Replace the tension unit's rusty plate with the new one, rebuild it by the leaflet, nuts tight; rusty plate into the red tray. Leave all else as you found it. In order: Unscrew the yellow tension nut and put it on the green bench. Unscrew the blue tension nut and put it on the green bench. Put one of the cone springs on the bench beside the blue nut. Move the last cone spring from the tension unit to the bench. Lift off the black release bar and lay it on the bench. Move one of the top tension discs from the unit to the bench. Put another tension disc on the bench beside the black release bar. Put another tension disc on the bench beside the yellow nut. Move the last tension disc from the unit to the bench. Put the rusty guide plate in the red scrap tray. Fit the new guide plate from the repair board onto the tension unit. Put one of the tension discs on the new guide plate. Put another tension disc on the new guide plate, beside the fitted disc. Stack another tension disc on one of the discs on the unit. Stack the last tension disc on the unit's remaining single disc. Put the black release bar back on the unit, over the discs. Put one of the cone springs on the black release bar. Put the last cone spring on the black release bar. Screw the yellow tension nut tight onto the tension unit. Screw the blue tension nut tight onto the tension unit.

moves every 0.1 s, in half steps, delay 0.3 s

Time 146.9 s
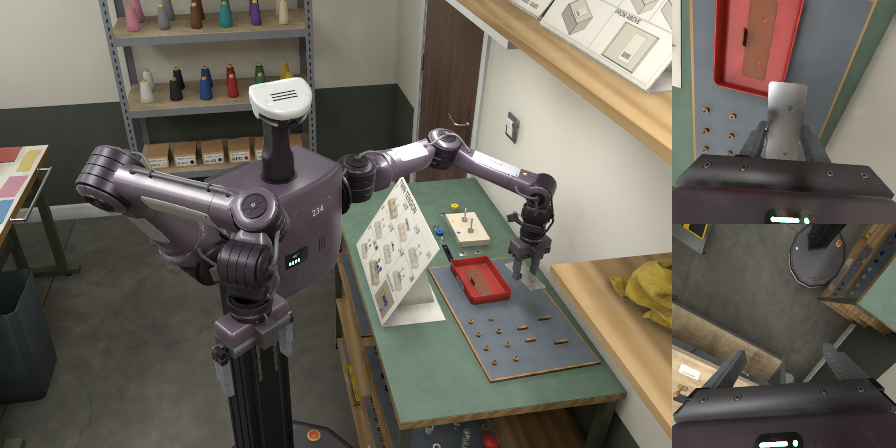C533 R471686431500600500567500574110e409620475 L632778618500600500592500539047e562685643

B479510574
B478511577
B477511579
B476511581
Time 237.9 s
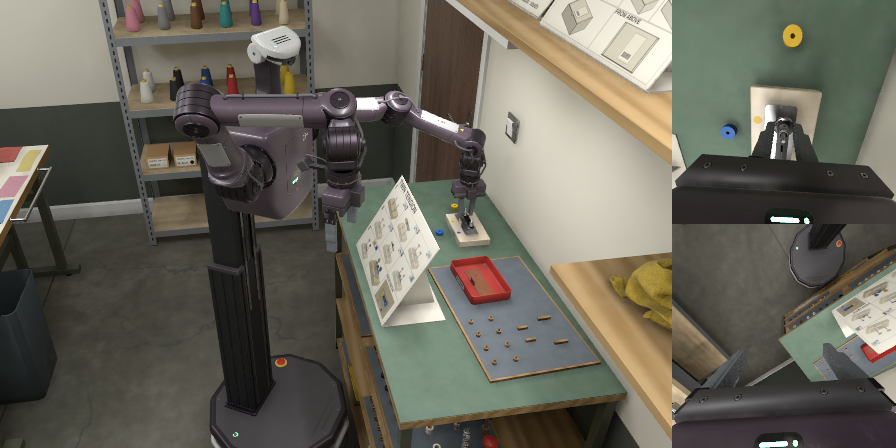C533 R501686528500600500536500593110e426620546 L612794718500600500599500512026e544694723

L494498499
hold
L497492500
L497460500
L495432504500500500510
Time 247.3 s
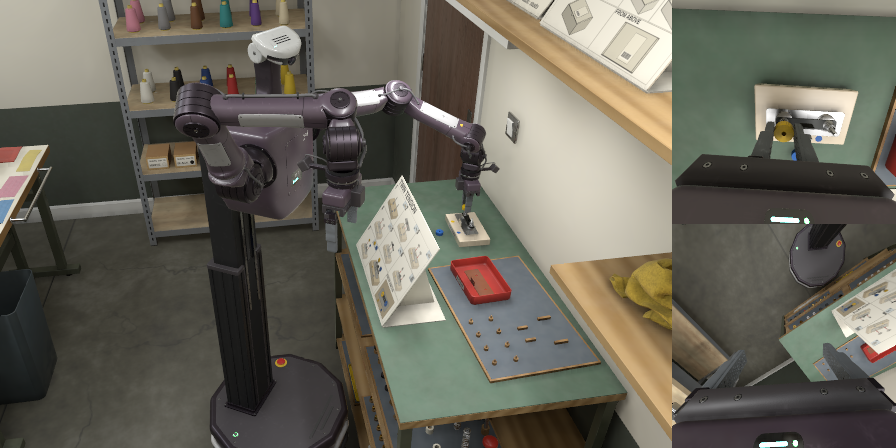C533 R501686528500600500536500593110e426620546 L612788718500600500488500401027e544685725

L494496499500616500500e505508493
L494496499500608500510
L494496499500566500506
L494496499500522500500
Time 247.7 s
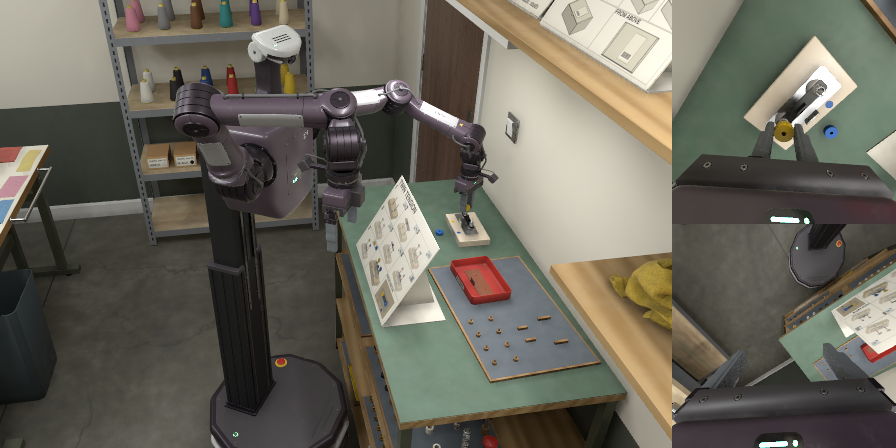C533 R501686528500600500536500593110e426620546 L612788718500600500422500438027e544685725

hold
hold
hold
hold
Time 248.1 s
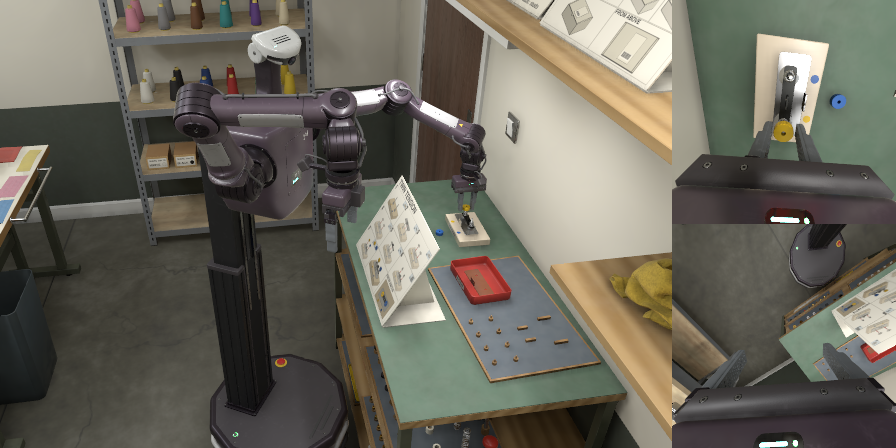C533 R501685528500600500536500593110e426620546 L612788718500600500401500485037e543685725

hold
hold
hold
L497496500500452500500
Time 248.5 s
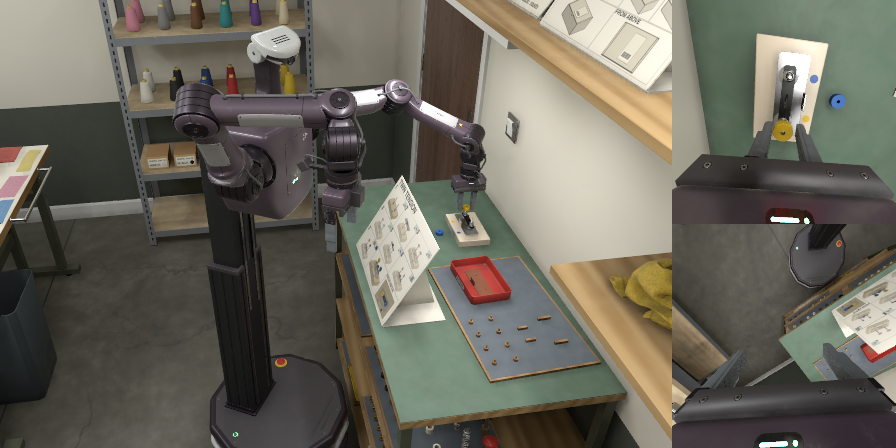C533 R501686528500600500536500593110e426620546 L612788718500600500401500484033e544685725

L497498500500402500500
L496500501501386502500
L497498500500384500500
L496496498502384499500
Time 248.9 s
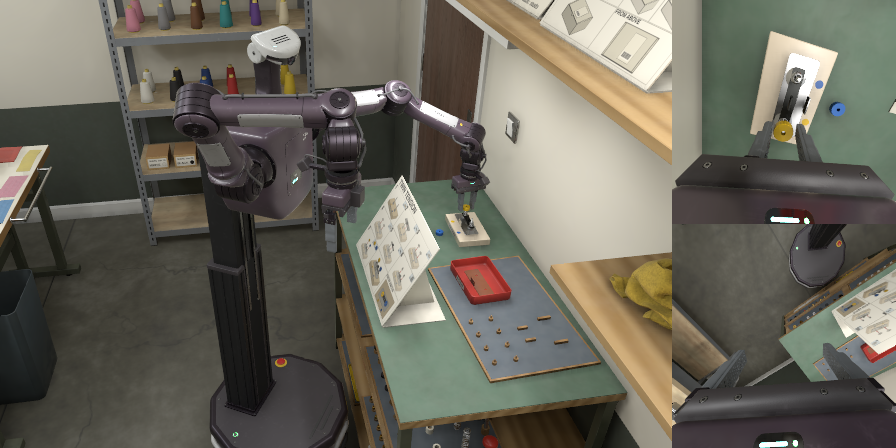C533 R501686528500600500536500593110e426620546 L612788718500600500413500450033e543686725

L494498499500384500500
L496498498500384500500
L497498500500386500500
L497498500500386500500
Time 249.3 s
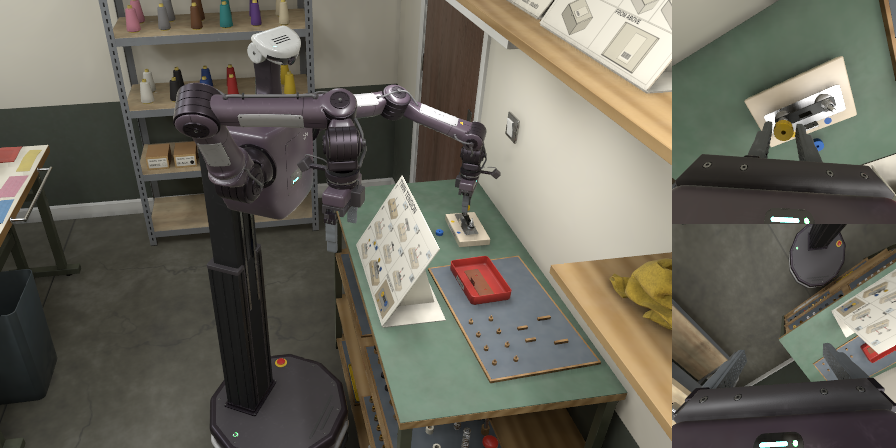C533 R501686528500600500536500593110e426620546 L612788718500600500473500404033e543689726

L496498501500384500500
L496498498500384500500
L497498500500384500500
L497498500500384500500
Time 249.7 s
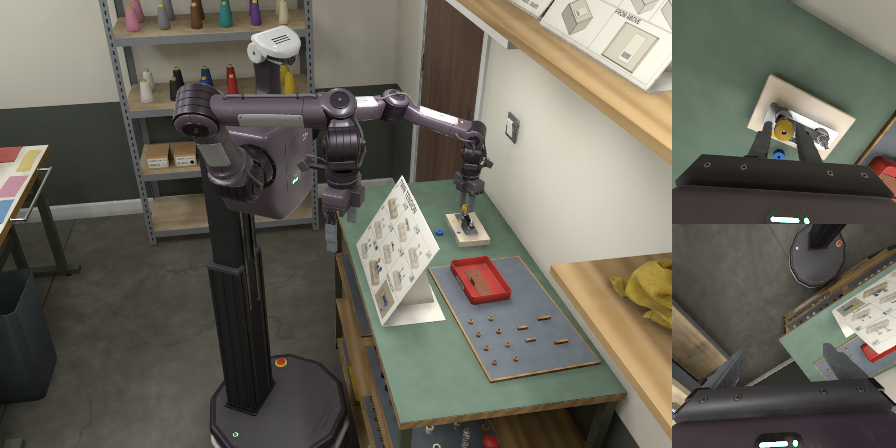C533 R501686528500600500536500593110e426620546 L612788718500600500566500425033e542694726

L496498498501386502500
L496498498501386502500
L496498498500384500500
L496498498502384499500e499506496
